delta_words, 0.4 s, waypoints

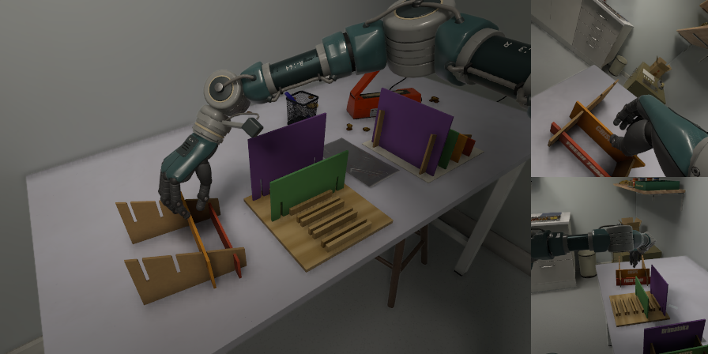R -155 428 468, -3 99 -12, -79 -9 -61, 16, tips 15 31 125, 21 62 126, 3 62 126, -13 62 121, -28 65 109. Base. Camera 544, -2 61 79, 100 4 0

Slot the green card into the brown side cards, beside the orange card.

R right 56 up 38 away 27 tipaway 1 ccw 22 open 1t500500500i500500500m500500500r500500500l500500500 B500500500
